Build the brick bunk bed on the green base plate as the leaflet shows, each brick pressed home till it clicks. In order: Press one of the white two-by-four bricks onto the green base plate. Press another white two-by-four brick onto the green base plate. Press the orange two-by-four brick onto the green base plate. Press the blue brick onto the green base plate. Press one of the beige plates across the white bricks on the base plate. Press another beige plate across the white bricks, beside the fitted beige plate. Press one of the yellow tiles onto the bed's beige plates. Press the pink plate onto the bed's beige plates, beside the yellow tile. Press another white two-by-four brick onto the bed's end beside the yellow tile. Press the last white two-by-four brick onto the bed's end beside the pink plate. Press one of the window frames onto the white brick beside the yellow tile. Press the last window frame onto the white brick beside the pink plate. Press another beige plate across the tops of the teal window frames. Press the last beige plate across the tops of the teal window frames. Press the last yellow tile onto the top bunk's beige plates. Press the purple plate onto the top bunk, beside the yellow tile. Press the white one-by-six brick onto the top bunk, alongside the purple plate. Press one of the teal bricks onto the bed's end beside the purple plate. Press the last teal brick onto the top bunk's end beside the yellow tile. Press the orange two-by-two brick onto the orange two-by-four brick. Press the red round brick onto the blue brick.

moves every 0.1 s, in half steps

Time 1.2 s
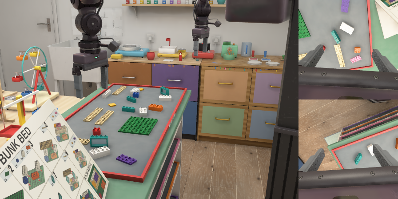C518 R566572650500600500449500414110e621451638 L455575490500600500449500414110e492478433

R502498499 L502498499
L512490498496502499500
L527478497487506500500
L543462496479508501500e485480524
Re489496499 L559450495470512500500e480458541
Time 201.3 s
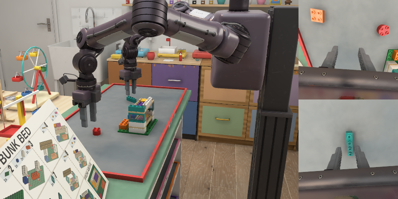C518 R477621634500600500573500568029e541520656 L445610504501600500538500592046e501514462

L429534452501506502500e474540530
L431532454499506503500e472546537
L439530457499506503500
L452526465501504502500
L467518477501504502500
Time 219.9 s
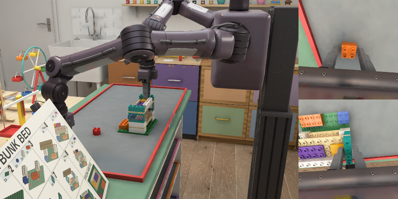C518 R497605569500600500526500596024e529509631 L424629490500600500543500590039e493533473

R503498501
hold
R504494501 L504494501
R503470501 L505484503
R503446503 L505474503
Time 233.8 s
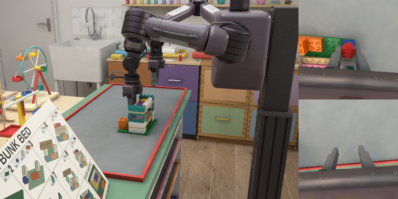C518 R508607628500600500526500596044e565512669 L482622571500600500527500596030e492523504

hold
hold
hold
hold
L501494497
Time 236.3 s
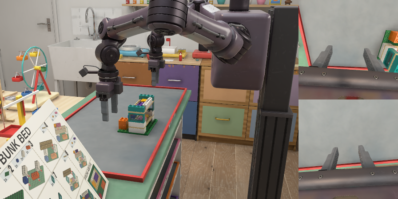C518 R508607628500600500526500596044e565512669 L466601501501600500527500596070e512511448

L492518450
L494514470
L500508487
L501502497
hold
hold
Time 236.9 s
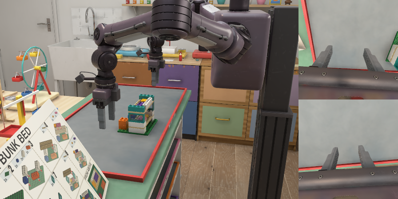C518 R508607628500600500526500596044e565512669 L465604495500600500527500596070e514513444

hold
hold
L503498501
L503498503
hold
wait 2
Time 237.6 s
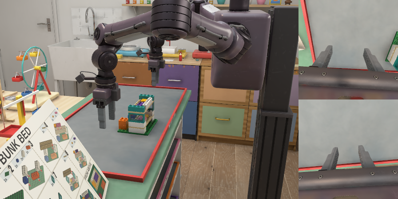C518 R508607628500600500526500596044e565512669 L465604495500600500527500596070e514513444

hold
hold
hold
hold
hold
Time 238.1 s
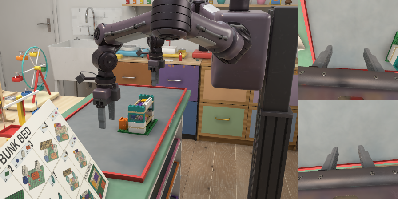C518 R508607628500600500526500596044e565512669 L465604495500600500527500596070e514513444

done
